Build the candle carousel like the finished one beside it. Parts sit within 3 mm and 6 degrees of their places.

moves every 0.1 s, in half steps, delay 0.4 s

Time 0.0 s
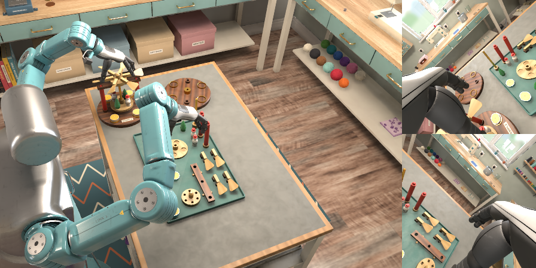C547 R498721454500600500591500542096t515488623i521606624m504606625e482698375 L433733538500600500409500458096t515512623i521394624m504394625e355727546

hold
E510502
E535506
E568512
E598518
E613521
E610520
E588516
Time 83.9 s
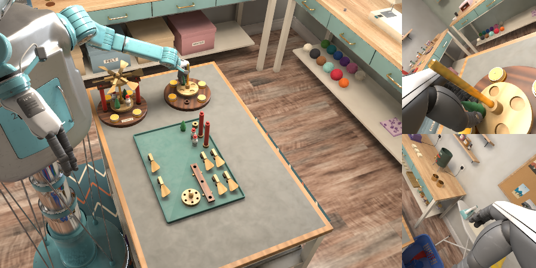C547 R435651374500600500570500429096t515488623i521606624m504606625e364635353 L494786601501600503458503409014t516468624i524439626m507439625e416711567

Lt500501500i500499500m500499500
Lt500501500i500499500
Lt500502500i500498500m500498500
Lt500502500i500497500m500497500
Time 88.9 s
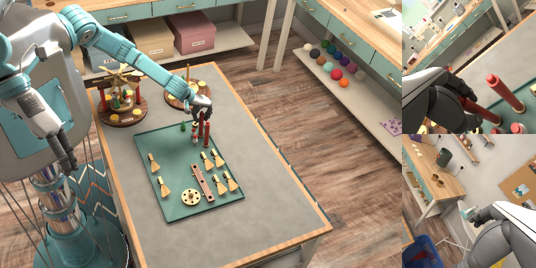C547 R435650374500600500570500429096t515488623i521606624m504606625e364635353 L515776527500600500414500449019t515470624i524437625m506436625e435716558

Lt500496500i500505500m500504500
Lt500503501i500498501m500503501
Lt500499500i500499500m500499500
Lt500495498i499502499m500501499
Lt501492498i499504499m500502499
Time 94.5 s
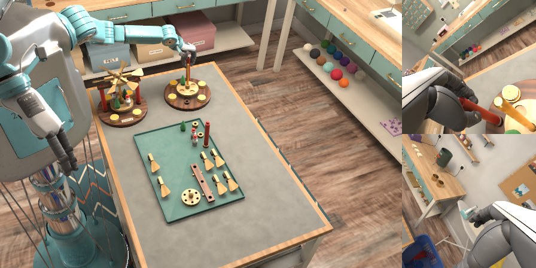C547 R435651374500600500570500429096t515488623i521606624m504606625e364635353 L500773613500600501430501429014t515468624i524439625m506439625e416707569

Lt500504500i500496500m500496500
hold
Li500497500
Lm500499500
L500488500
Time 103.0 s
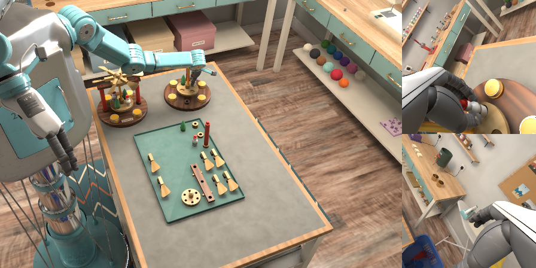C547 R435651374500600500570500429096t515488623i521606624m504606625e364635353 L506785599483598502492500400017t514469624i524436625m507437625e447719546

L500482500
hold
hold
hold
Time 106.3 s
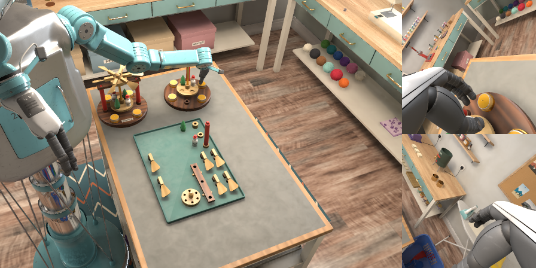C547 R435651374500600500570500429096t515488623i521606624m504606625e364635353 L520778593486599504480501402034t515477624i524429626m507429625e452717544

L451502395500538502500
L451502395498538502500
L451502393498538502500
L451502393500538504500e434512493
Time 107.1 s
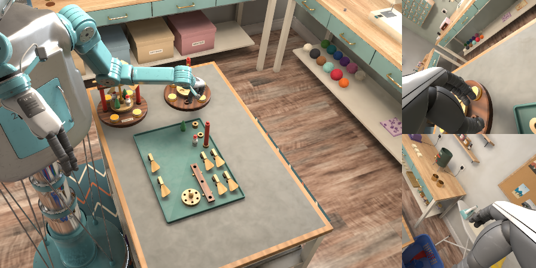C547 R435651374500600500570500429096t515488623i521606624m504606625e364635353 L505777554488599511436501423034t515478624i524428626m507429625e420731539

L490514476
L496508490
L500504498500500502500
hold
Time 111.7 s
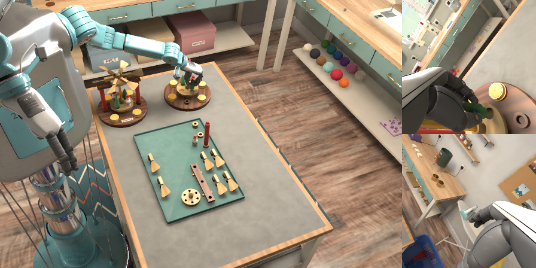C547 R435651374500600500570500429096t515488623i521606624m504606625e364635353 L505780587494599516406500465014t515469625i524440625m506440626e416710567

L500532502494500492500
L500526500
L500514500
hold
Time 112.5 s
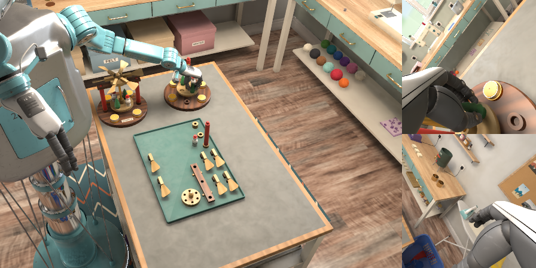C547 R435651374500600500570500429096t515488623i521606624m504606625e364635353 L506786588499599513406503465014t515469625i524440625m506440626e416713565

Lt500501500i500501500m500501500
Li500499500m500499500
Lt500501500i500498500m500498500
Lt500502500i500497500m500497500
Lt500503500i500496500m500496500
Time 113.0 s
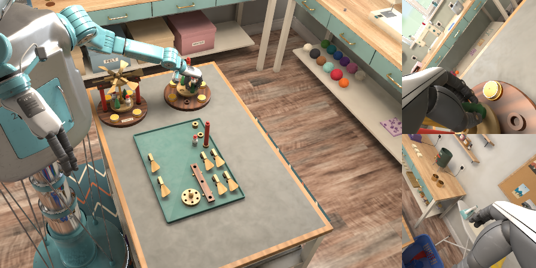C547 R435651374500600500570500429096t515488623i521606624m504606625e364635353 L506786588499599513406503465015t515470625i524440625m506440626e416713565

Lt500507500i500492500m500492500
Lt501505500
hold
hold
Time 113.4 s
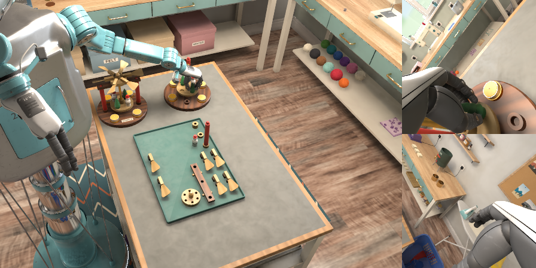C547 R435651374500600500570500429096t515488623i521606624m504606625e364635353 L506786588499599513406503465021t514472625i524436625m506436626e416713565

hold
hold
L500490496
L500472490
L502462464498498500500t500502500i500499500m500498500
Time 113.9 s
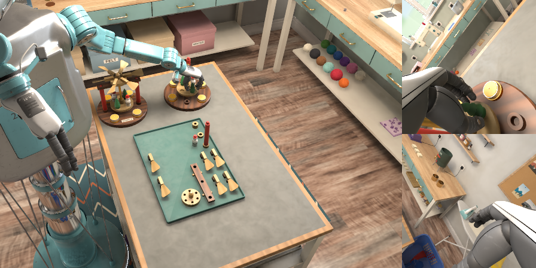C547 R435651374500600500570500429096t515488623i521606624m504606625e364635353 L506786588499599513406503465031t515476625i524430625m506430625e416713565

L503464428496492498500
L505474400492486496500t500501500i500499500e488534466
L505486390490480496500e494544454
L505496386490478496500e501550442
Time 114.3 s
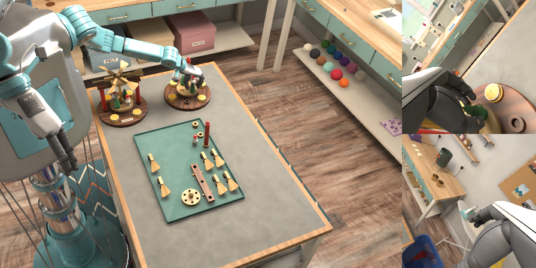C547 R435650374500600500570500429096t515488623i521606624m504606625e364635353 L506781584499599513407503465031t515476625i524430625m506430625e414713565

L505500386488476496500e505552434
L505500386488478494500
L505500386488478494500
L505500386488478496500
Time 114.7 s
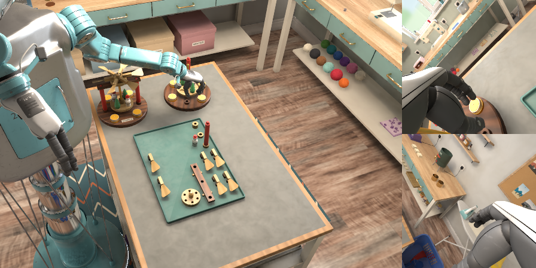C547 R435651374500600500570500429096t515488623i521606624m504606625e364635353 L507778562500600506412503452034t515478625i524429625m506428626e413721556

L505500386488476496500e517534422
L503504392490480496500e521520444
L503508404492484496500e520514456
L503512426496490498500e518510468
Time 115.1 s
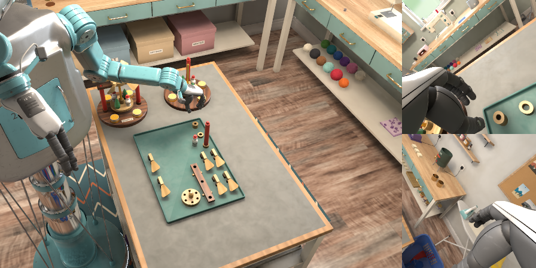C547 R435651374500600500570500429096t515488623i521606624m504606625e364635353 L508777535504600497423501437034t515478625i524429625m506428626e415731540

L501514448e518504488
L502512472498500500500e512498504
L500508490498500500500e506496506
hold
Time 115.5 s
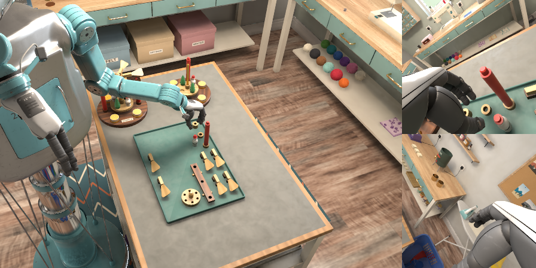C547 R435651374500600500570500429096t515488623i521606624m504606625e364635353 L509779516507599493430500429034t515478625i524429625m506428626e419735530

hold
hold
L500520502
L500540502
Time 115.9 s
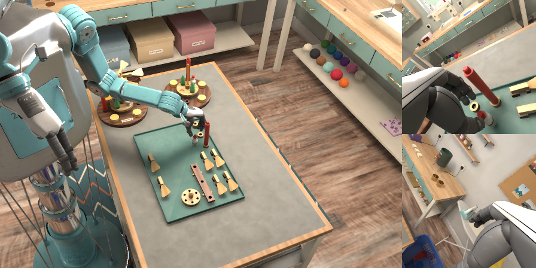C547 R435650374500600500570500429096t515488623i521606624m504606625e364635353 L509780514508599493430500429034t515478625i524429625m506428626e420734530

L500554500
L500554500t500496500i500503500m500503500
L500544498i500501500m500502500
L500530498t500494499i500503500m500503499
L500516500t500499500i500501500m500501500
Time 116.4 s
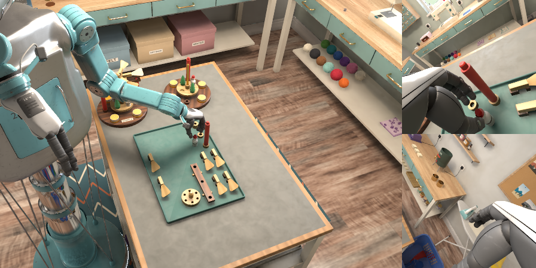C547 R435651374500600500570500429096t515488623i521606624m504606625e364635353 L509787514507599493430500429034t515478625i524429625m506428626e420735529

Lt500496499i500502499m500502499
Lt500501500i500502500m500501500
Lt500498500
Lt500497499i500502500m500501500
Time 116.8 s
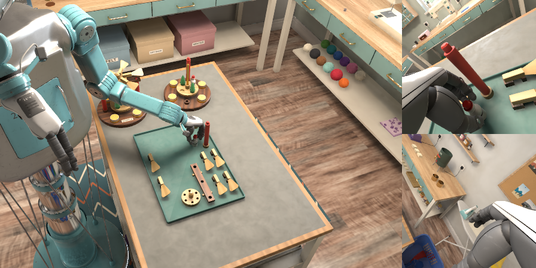C547 R435651374500600500570500429096t515488623i521606624m504606625e364635353 L509794514507599492430500429027t515473624i524431625m506431625e420735527

Lt500497500i500503500m501504500
Lt500497500i500504500
Li500504500m500504500
Lt500502500i500504500m500504500
Lt500499500i500501500m499500500
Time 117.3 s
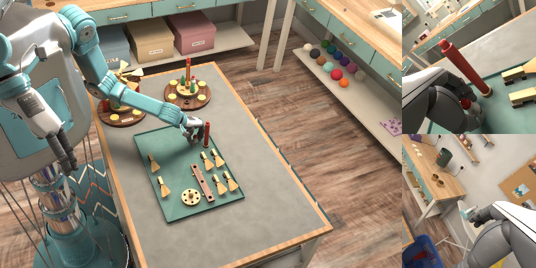C547 R435651374500600500570500429096t515488623i521606624m504606625e364635353 L509794514508599492430500429022t515471624i524434625m506432625e420735527

Lt500495499m500501500
hold
Lt500494498i499502499m500502499
L500490504t500495499i499503499m500503499
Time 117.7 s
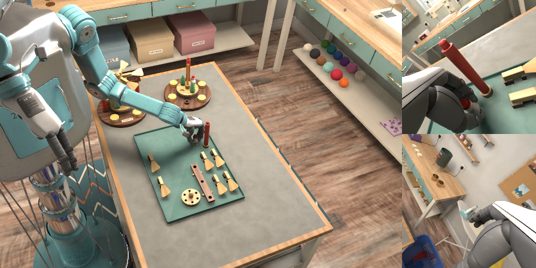C547 R435651374500600500570500429096t515488623i521606624m504606625e364635353 L509794514507599492430500429019t515471624i524438625m506437625e420735527

L498470510t500496499
L494458530500494500500
L489458556500482500500e488494528
L485466572500474500500
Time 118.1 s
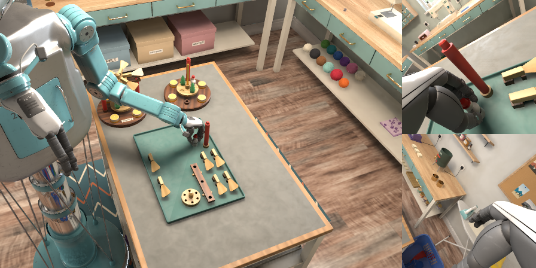C547 R435651374500600500570500429096t515488623i521606624m504606625e364635353 L509794514507599492430500429017t516469624i524437625m506436625e420735528

L485474570500466500500
L485482566500462500500
L487486562500462500500
L487488562502462502500
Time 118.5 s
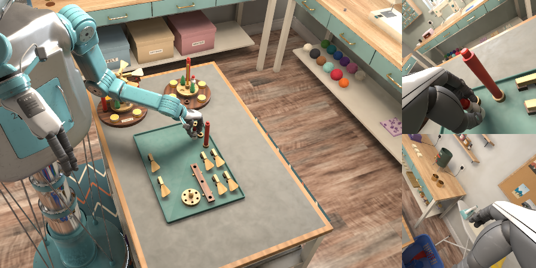C547 R435651374500600500570500429096t515488623i521606624m504606625e364635353 L507785525508599493438500422017t515469624i524437625m506436625e417734533

L487490564502462502500
L487490564500462500500
L487490564500462500500
L489490564502460500500e518498504
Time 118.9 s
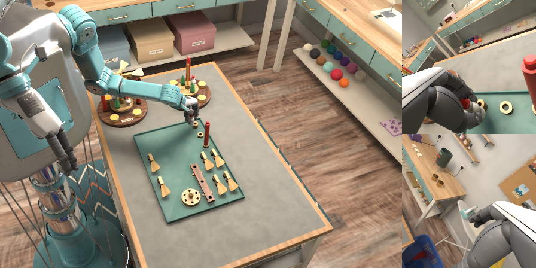C547 R435651374500600500570500429096t515488623i521606624m504606625e364635353 L504782538510599496461500408017t515469624i524437625m506436625e417734532

L489490564502460500500
L487490564500462500500
L487490562500462500500
L487490562500462500500
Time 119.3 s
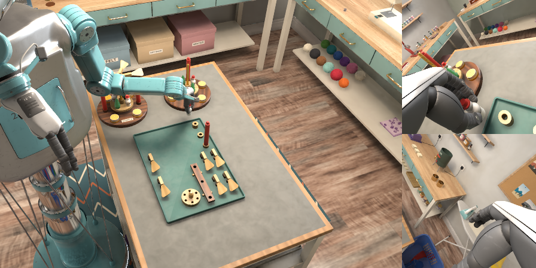C547 R435651374500600500570500429096t515488623i521606624m504606625e364635353 L501780552511599498488500401017t515469624i524437625m506436625e419734531

L487490564502462500500
L489492564502462500500
L489492564500462502500
L487496566500466502500
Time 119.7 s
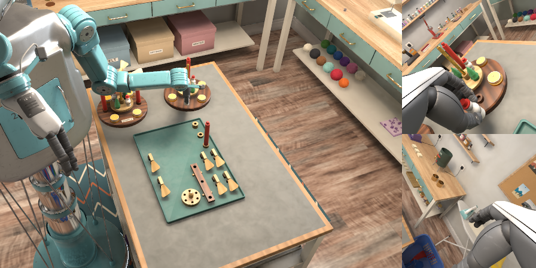C547 R435651374500600500570500429096t515488623i521606624m504606625e364635353 L499778563511599501513499401017t515469624i524437625m506436625e424734532

L485500570500470500500
L487508562502478500500
L492514542
L496514522
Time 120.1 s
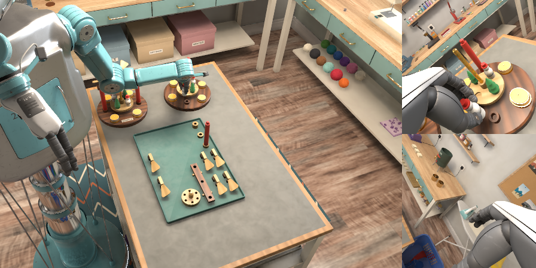C547 R435651374500600500570500429096t515488623i521606624m504606625e364635353 L496777579509599504542500409017t515469624i524437625m506436625e431731534

L498508508500500500500
hold
hold
L500514498e498498504
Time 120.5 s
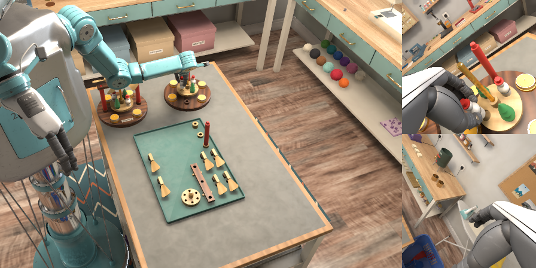C547 R435650374500600500570500429096t515488623i521606624m504606625e364635353 L494779588509599505551500414017t515469624i524437625m506436625e434730537

L500530498
L500532498
L500524498
hold
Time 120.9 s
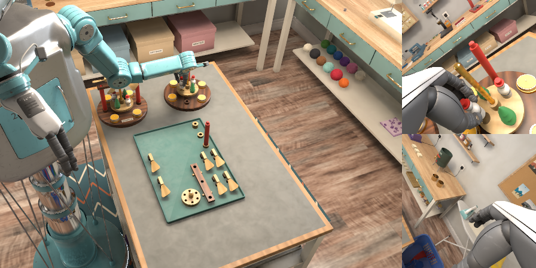C547 R435651374500600500570500429096t515488623i521606624m504606625e364635353 L493779589509599505551500414017t515469624i524437625m506436625e434729537

L500504500
Lt499496499
hold
hold
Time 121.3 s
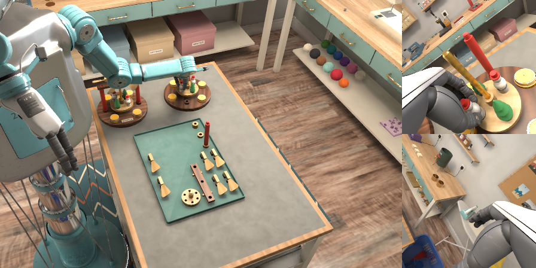C547 R435651374500600500570500429096t515488623i521606624m504606625e364635353 L493785588509599505551500414017t515469624i524437625m506436625e434729537

Lt500498500i500501500m500501500
Lt501500500i500499500m500501500
Lt500501500m500499500
Lt500502500i500498500m500498500
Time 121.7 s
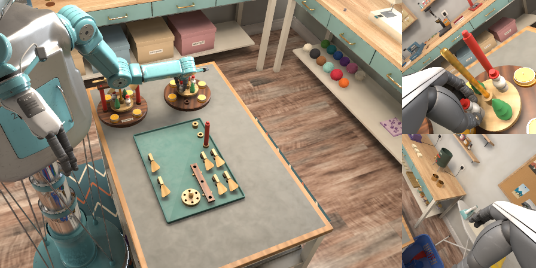C547 R435651374500600500570500429096t515488623i521606624m504606625e364635353 L493785588509599505551500414017t515469624i523437625m506436625e434729537

Lt500502500i500497500m500497500
Lt500503500i500497500m500497500
Lt500504500i500495500m500496500
hold
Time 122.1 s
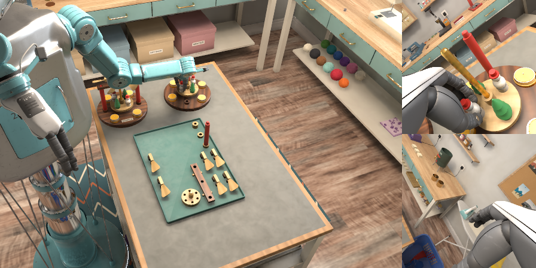C547 R435651374500600500570500429096t515488623i521606624m504606625e364635353 L493785588509599505551500414020t515471624i524436625m506435625e434729537

Lt500503500
hold
L500488498
L502466496
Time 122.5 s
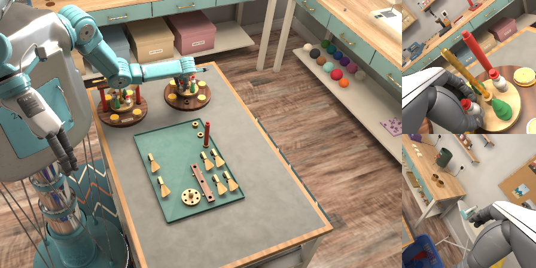C547 R435651374500600500570500429096t515488623i521606624m504606625e364635353 L493785588509599505551500414028t515474624i524431625m506431625e434729537

L506446482500504500500
L514434460500510500500
L519440444500520502500t500497500i500501500m500502500
L521456440500530502500t501494499i500502499m500503499
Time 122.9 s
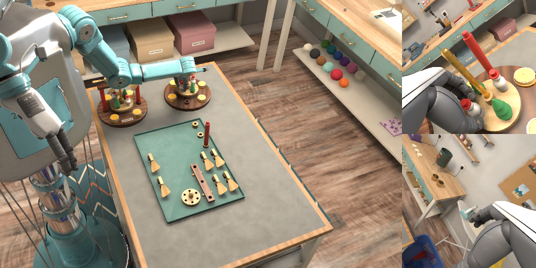C547 R435651374500600500570500429096t515488623i521606624m504606625e364635353 L494784588509599505551500414030t515476624i524430625m506430625e434729537

L519470444500536502500t500498500i500501500m500501500
L519480448500540502500t500501500e478502506
L517484452500540504500
L519486452500540504500
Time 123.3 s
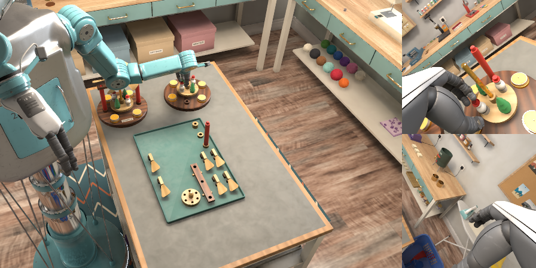C547 R435651374500600500570500429096t515488623i521606624m504606625e364635353 L497770578509599505538501408027t515474624i524431625m506432625e431731535

L519488450500540502500
L519490448500540502500
L517490450500538502500
L518490452500538502500
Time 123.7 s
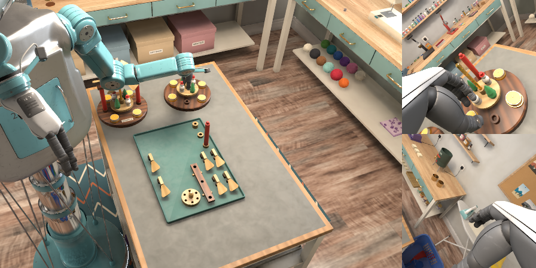C547 R435650374500600500570500429096t515488623i521606624m504606625e364635353 L501766567508600503511502401028t515474624i524431625m506432625e428731536

L517490450500540502500
L517488450502540502500e496494516
L517488450500540502500
L520490452500540502500
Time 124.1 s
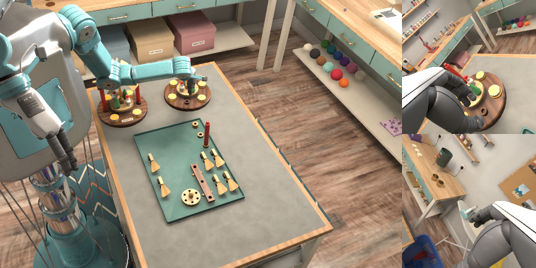C547 R435651374500600500570500429096t515488623i521606624m504606625e364635353 L505764556507600501482502402028t515475624i524431625m506432625e425731537

L519492450500540502500
L517490450500538502500
L517488450500538502500
L517488450500540504500
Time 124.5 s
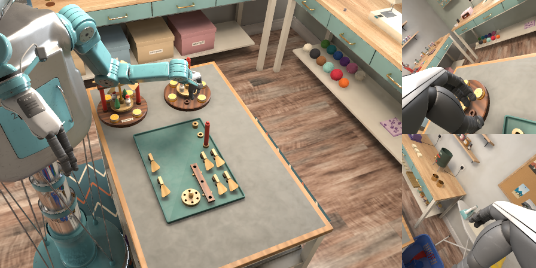C547 R435651374500600500570500429096t515488623i521606624m504606625e364635353 L509762546505600500455503411028t515475624i524431625m506432625e425730540

L519490450500540504500
L519490450500540502500e516488518
L519488450500540502500
L517488450500540502500
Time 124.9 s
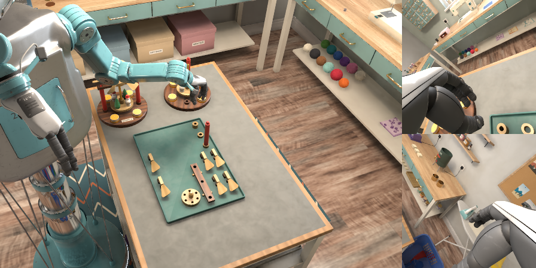C547 R435651374500600500570500429096t515488623i521606624m504606625e364635353 L512760535503600500431502427028t515475624i524431625m506432625e426729542

L519492444500536502500
L523496436500530502500
L521506442500522502500
L514518462
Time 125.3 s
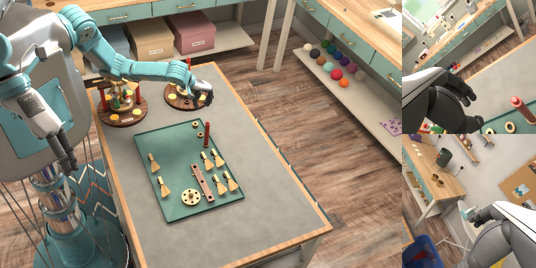C547 R435651374500600500570500429096t515488623i521606624m504606625e364635353 L516758526501600500415501447028t515475624i524431625m506432625e430726545

L506520484
hold
L500502500
hold
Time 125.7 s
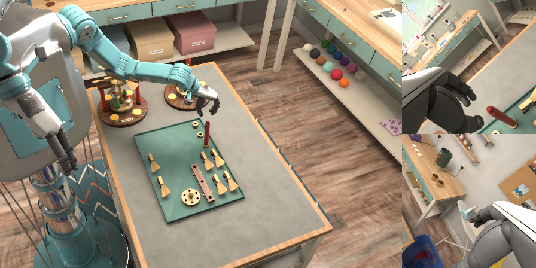C547 R435651374500600500570500429096t515488623i521606624m504606625e364635353 L520759514500600500406500465028t515475624i524431625m506432625e436726542

hold
L500522500
L500546502
L500562502500502500500
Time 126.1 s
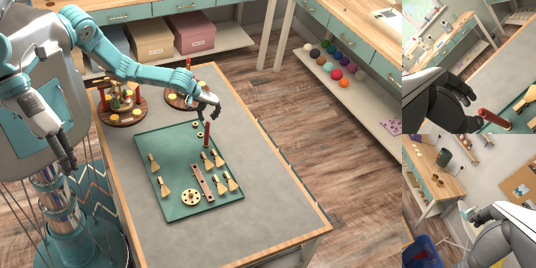C547 R435650374500600500570500429096t515488623i521606624m504606625e364635353 L520760513500600500406500465028t515475624i524431625m506432625e436727542

L500564500t500498500i500503500m500503500
L500554500t500499500i500501500m500501500
L500536500t500495499i500503499m500503499e496502498
L500518500t500497500i500503500m500502500
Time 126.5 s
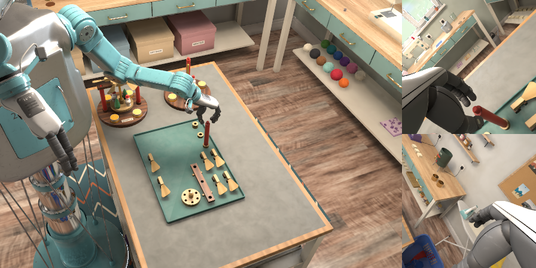C547 R435651374500600500570500429096t515488623i521606624m504606625e364635353 L520768513500600500406500465028t515475624i524431625m506432625e434728541

Li500502500m500502500
Lt500501501i500500501
Lt500499500i500501500m500501500
Lt500495499i500503499m500503499
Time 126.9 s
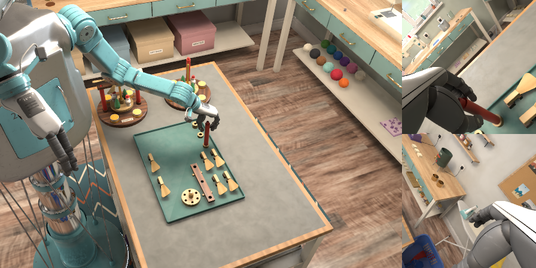C547 R435651374500600500570500429096t515488623i521606624m504606625e364635353 L520776513500600500406500466021t515471624i524435625m506435625e433729540

Lt500495500i500506500m500505500
Li500504500
Lt500502501i500504501m500504501
Lt500498499i500500499m500500499
Lt501494498i500501499m500501499
